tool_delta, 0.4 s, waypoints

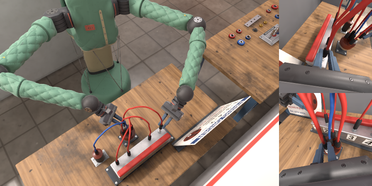R -92 1081 468, 74 63 -23, -30 0 -95, 12. L 123 1070 452, -54 63 -56, -72 0 69, 17. Base. Camera 1242, 0 85 52, 100 0 0

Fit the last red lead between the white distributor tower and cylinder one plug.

R499500501500500500488 L500501501500500500491 B500500500
